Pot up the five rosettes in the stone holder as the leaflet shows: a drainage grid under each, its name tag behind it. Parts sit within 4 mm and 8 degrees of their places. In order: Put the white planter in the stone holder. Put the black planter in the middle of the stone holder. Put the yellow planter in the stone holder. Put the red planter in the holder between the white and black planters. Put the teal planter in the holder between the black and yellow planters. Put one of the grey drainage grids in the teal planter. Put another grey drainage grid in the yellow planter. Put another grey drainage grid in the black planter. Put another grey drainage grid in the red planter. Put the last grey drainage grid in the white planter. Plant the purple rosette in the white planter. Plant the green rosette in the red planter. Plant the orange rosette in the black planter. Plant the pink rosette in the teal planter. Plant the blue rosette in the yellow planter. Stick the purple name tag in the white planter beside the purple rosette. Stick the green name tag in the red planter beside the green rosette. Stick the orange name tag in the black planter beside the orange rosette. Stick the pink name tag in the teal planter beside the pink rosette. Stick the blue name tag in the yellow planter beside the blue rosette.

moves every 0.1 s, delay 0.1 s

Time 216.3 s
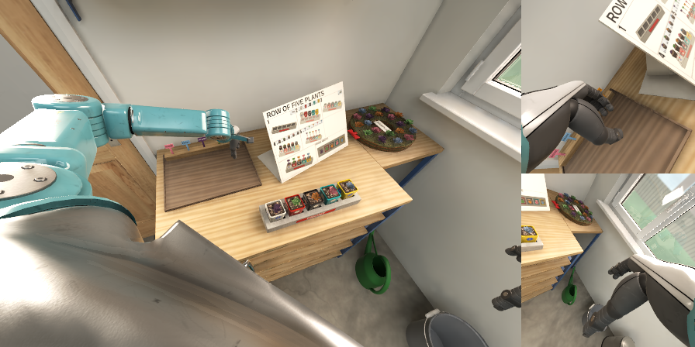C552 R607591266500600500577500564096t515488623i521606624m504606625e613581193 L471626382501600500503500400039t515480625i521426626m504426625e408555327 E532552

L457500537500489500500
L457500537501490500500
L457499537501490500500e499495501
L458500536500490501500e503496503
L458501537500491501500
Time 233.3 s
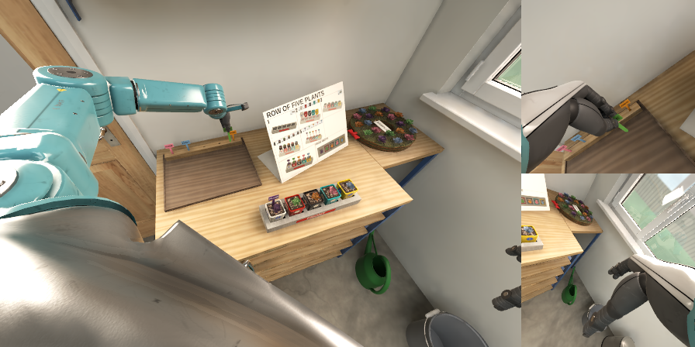C552 R607590266500600500577500564096t515488623i521606624m504606625e613581194 L471618399511599507534503406000t516461624i522450625m505449625e417546333 E532552

L539501460501500501500e514502506
L538501459e518504507
L539501459501499500500e522505508
L539501460e528506509
L538500460500499501500
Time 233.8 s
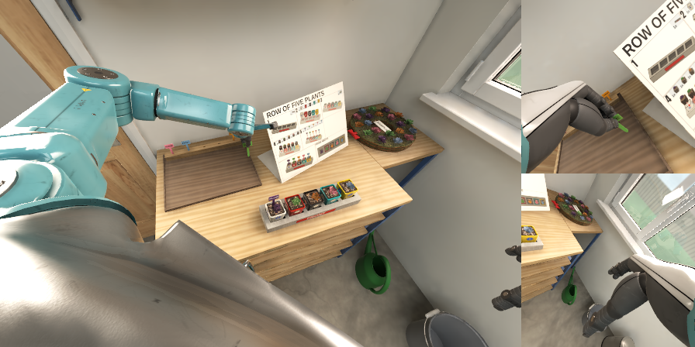C552 R607590266500600500577500564096t515488623i521606624m504606625e613581193 L491619377510599510535506406000t516461624i522450625m505449625e427549337 E532552

L538500460501499501500
L538500460
L538500460e541508504
L538501460501499501500
L538501460
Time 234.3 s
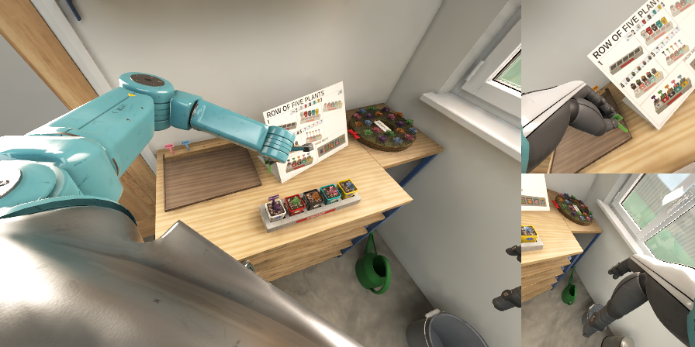C552 R607590266500600500577500564096t515488623i521606624m504606625e613581194 L512619356509599512536508407000t516461624i522450625m505449625e448554340 E532552

L538501460
L536501463e545510492
L528503471500500500500e536507492
L518506481
L509505490500500500500
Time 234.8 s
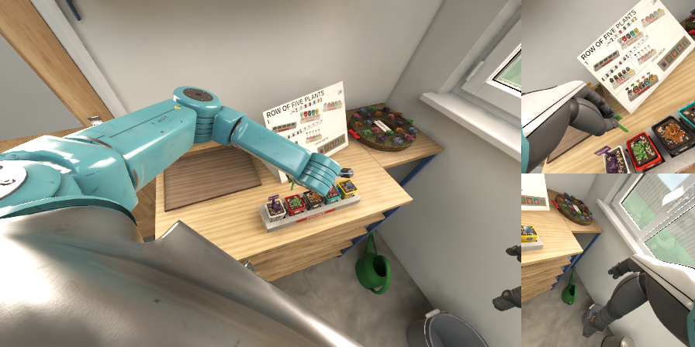C552 R607590266500600500577500564096t515488623i521606624m504606625e613581194 L528620339508599513537509407000t516461624i522450625m505449625e468559336 E532552

L503502496t503485495m500505497
hold
L501500500
hold
hold
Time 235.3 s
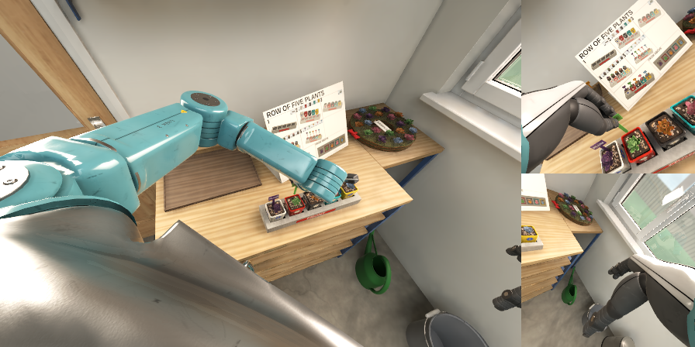C552 R607590266500600500577500564096t515488623i521606624m504606625e613581194 L529620338508599513537509407000t516461624i522450625m505449625e469560335 E532552

hold
L500507500499500500500
L501514501498499501500
L500516501
L500513500
L500509500
